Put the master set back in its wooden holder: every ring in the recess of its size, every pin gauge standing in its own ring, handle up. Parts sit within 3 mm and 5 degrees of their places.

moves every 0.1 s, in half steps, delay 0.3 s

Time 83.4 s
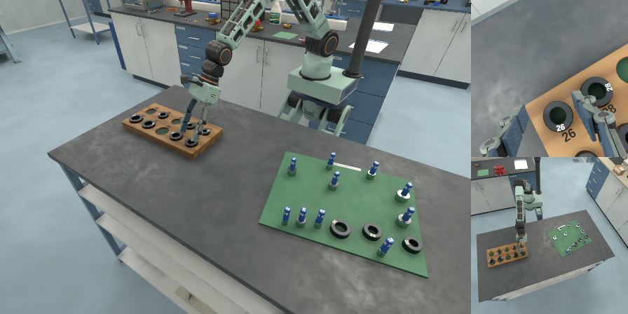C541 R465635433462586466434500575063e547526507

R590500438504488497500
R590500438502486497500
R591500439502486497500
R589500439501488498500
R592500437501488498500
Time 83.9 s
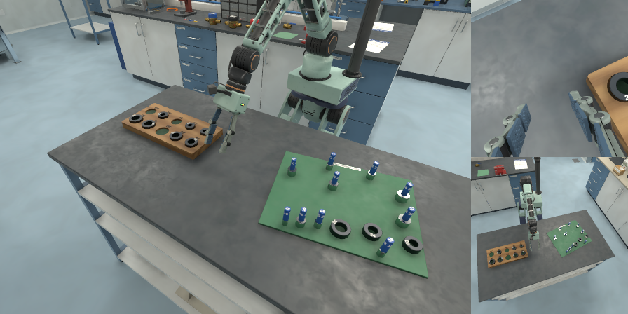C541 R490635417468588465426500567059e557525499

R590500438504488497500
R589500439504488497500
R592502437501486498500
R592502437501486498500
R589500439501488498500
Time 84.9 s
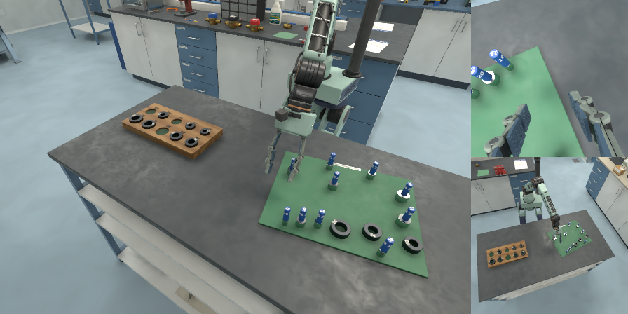C541 R540636383479590462412500548059e577530482

R592500437501490498500
R590502438501492498500
R590502438500492500500
R591502439500492500500
R588504441
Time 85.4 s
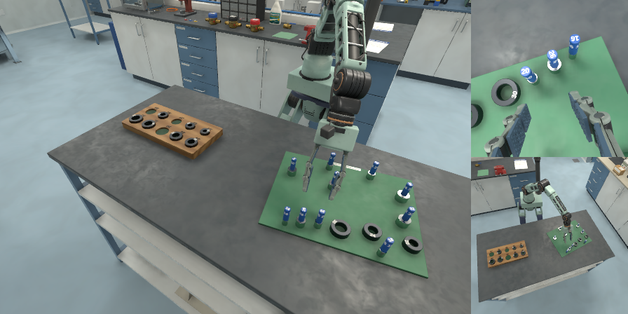C541 R564636366483591462408500540059e586540472

R584508444
R566514455
R545518468
R522516480
R507510492
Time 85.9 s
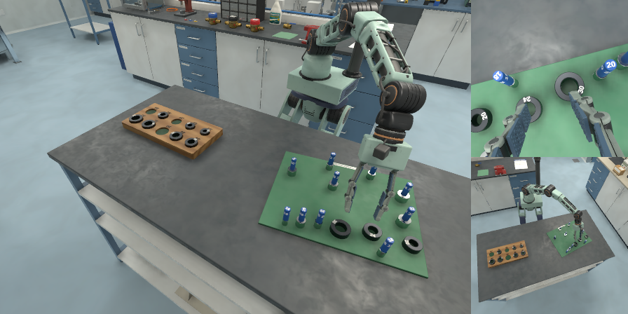C541 R588637350485591463407500537059e596557462

R501504498
hold
hold
R500510500
R503520499
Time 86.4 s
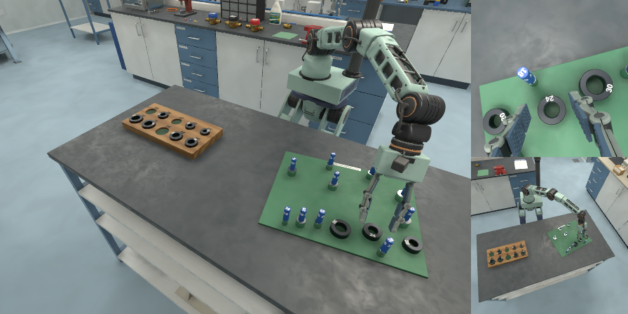C541 R592640347485591462407500537059e598562460

R503532499
R501534498
R500526500
R500512500
hold
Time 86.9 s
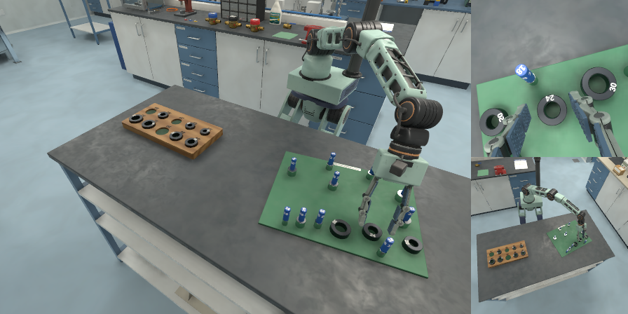C541 R593645347485591462407500536059e598565460

hold
R500500500500500500476
hold
hold
hold
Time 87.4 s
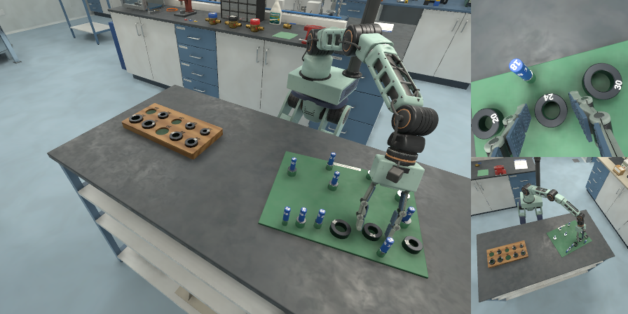C541 R593648347485591462407500537059e598565459

hold
hold
hold
hold
R499486502
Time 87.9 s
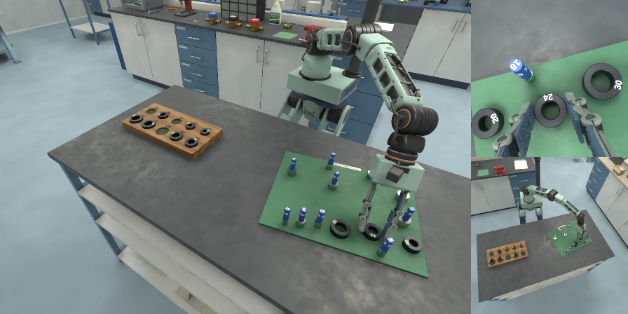C541 R593648347485591462407500537045e598565459

R495470504
R476450519
R455442536
R432448552
R421466564
R416484568500502500500
R413490570500504500500e453438547
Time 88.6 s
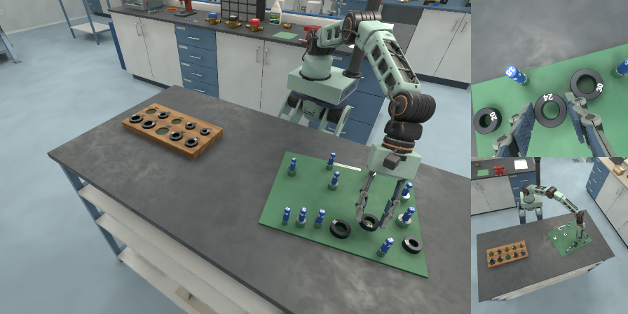C541 R586637352485591461407500536045e593549466

R414496571502504501500
R413498570502504501500
R413498570500504500500
R413498570500504500500
R416498568500504500500
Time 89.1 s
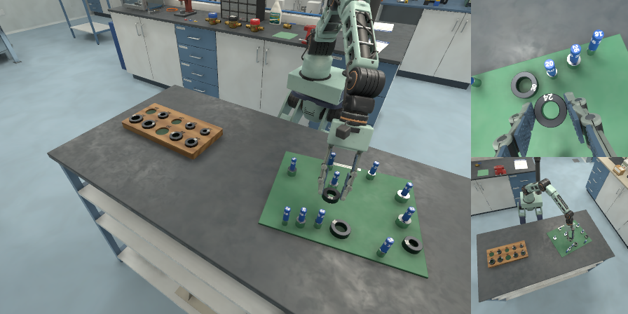C541 R563634371484591461408500538045e582533479

R413498570500506500500
R415498570500506500500
R413498570499506502500
R416498568
R413498570502506501500
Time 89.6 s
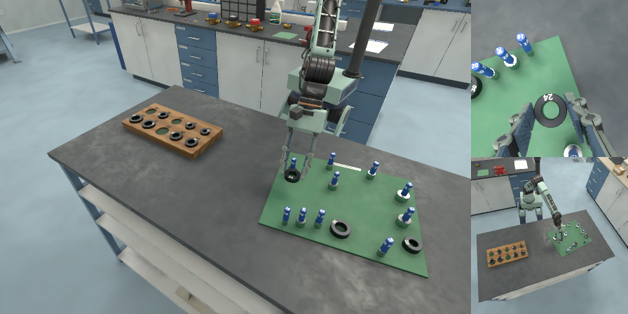C541 R539634390483590461409501542045e571524491

R413498570502506501500
R415500570499504502500
R413498570499506502500
R416498568499506502500
R416498568499506502500
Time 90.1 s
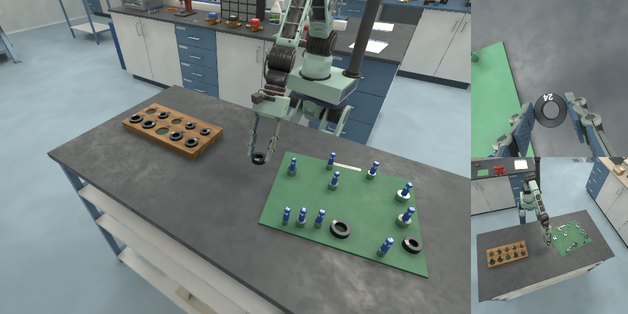C541 R516633409480590461411500546045e561521503

R413498570
R412498572498504499500
R413500570498506499500
R415498570499506502500
R413498570499506502500
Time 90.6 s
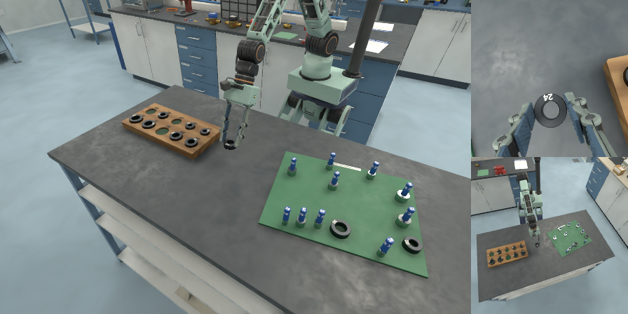C541 R492633428477589461413500550045e550521514

R414498569499506502500
R414498569499504502500
R413496570499504502500
R414498571499504502500
R414500571498506503500
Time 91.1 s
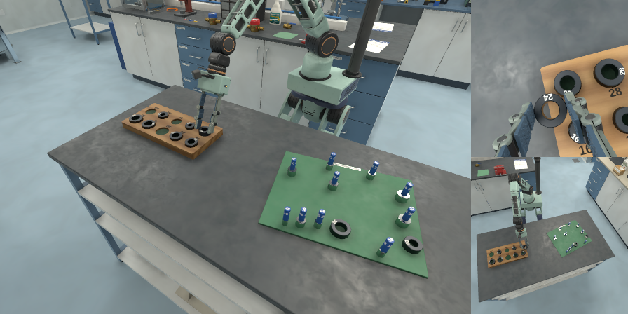C541 R469633446475589461416500555045e540524526

R415498570
R415498567499504502500
R413498570499504502500e457540540
R413498570499504502500e458544538
R415496570499504502500e461544529
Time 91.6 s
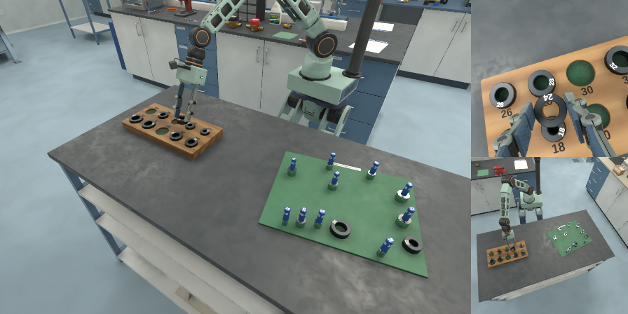C541 R445632465472588461418500557045e530531536

R415498570499504502500
R416502568499504502500
R418504564
R426508559
R447514542
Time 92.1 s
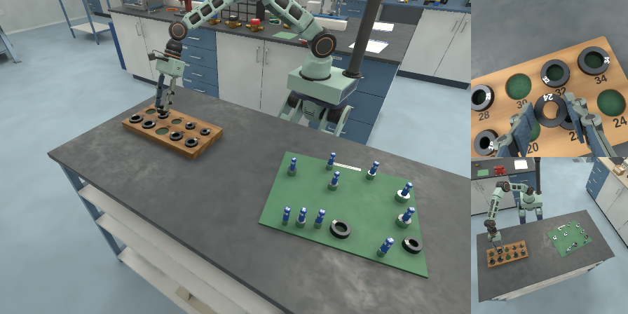C541 R422632484471588461420500560045e518545544

R465516526
R483512511
R495506504
R500500500
hold
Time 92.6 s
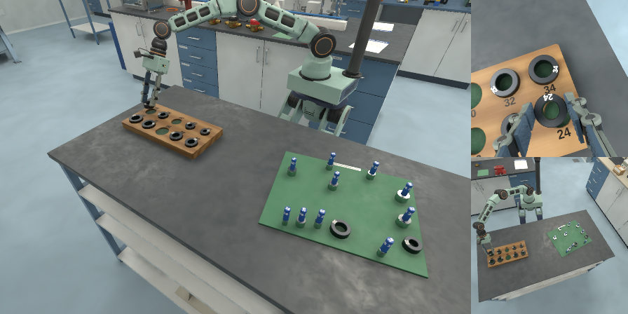C541 R407636497470587461420500561045e511559545

hold
R501508498
R502518501
R504524505
R505524507
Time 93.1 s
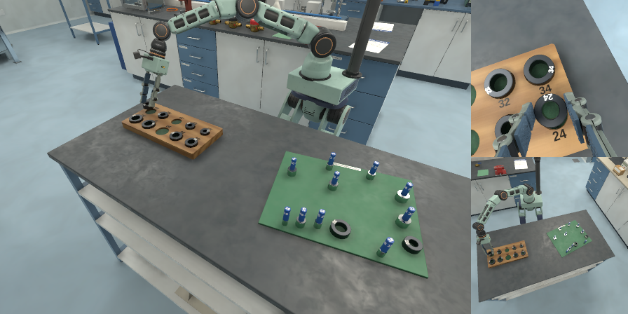C541 R407637497470587461421500561045e511559545

R506520506
R503516504
R500510500
R498508499
hold
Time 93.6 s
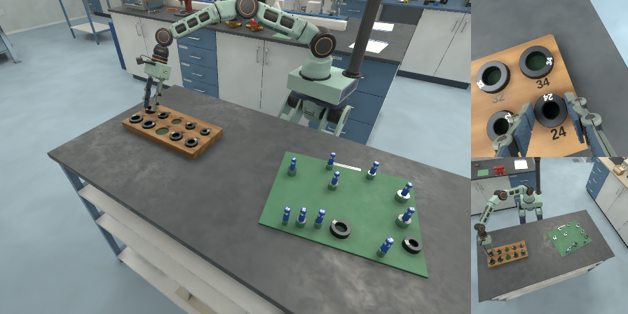C541 R408643498470587461421500561045e511559547

hold
R500500500
hold
R500502500500500500511
hold
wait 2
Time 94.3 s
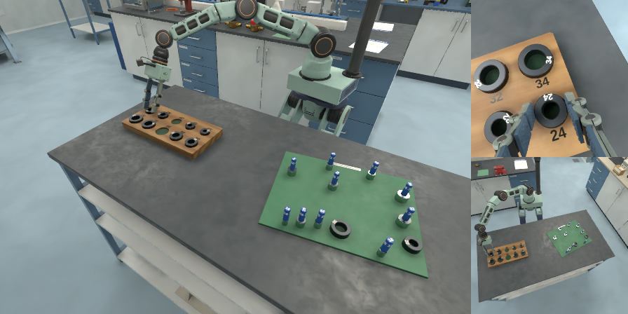C541 R408644497470587461421500561045e511560547

R501498498
R500486500
R501470498
R506446494
R515432485
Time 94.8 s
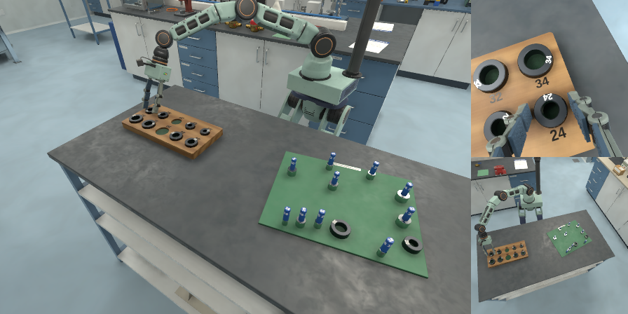C541 R408644497470587461421500561056e511560547

R537436466
R561456447
R576476433
R579488427500502500500
R580494426
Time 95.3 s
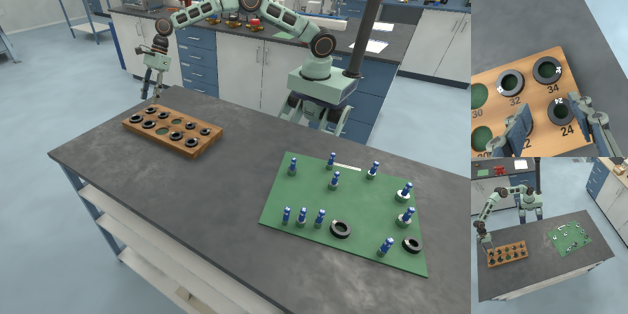C541 R413630492470587461421500561056e518546545

R582494427498502499500
R585494426498502499500
R583494425498502499500
R580494426500502500500
R582494427501504498500
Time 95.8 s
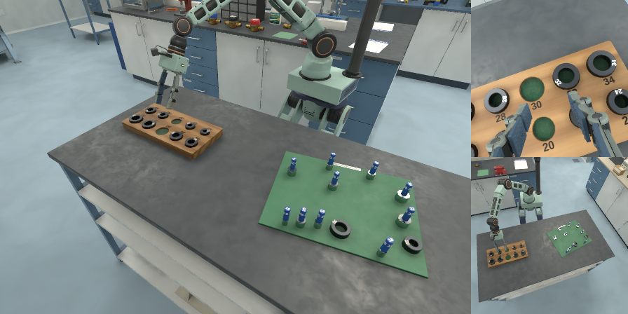C541 R435627472469587461422500562056e530530537

R581492428
R582492427498502499504
R579494427499504502500
R582494427500504500505
R582494427500504500500
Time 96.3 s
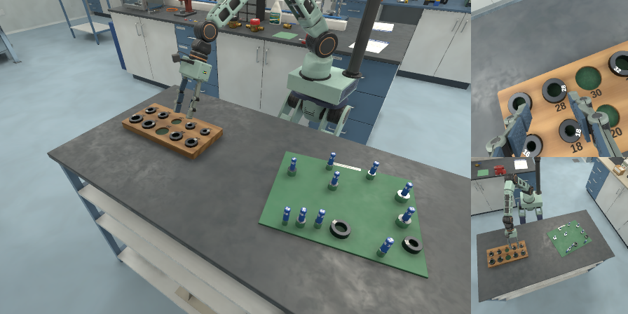C541 R458625452468587462424500565056e543522526

R582494427498504499500
R580492426498504499500
R579494427500504500500
R581494428
R585494426499504502503
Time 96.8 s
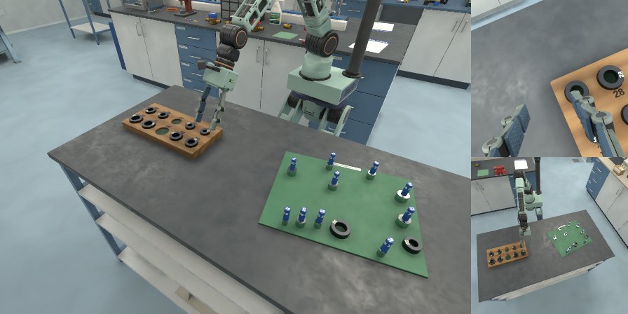C541 R480623432466586462426500568062e557517513

R583492425499504502503
R580494426500504500503
R580494426498504499503
R583494425497504501503
R584494428
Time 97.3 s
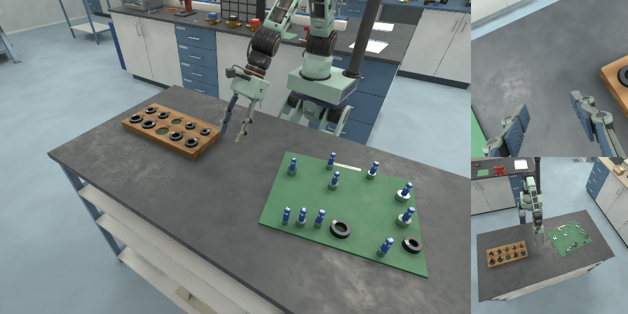C541 R503621412464586463429500570062e571518501

R582494427500502500500
R582492427500504500500
R583494425499504502500
R583494425e534530459
R582494427499502502500
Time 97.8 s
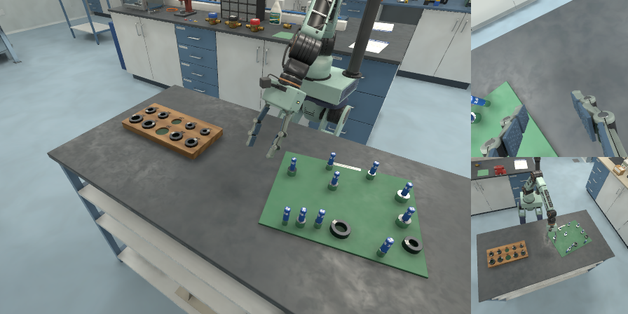C541 R525620392462586464431500573065e583523490

R581494428498504499500
R583494425
R580494426499502502500
R581496428
R585498426
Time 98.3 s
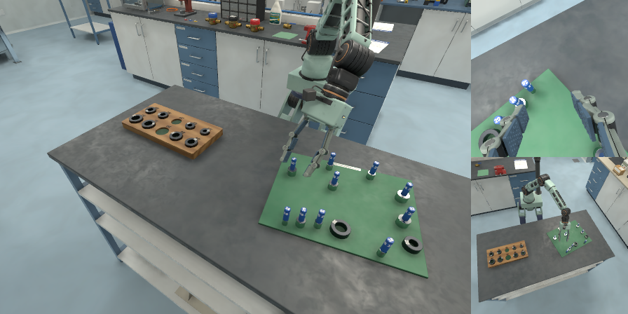C541 R548618372461585465434500575065e592533477

R577506428498500499500
R561530444
R539556462
R519576478
R505586491
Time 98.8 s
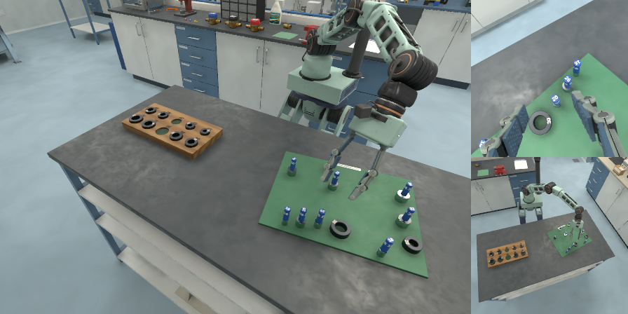C541 R569618353460585466435500576065e599555463

R498572499
R500548500
R500526500
R500512500
hold
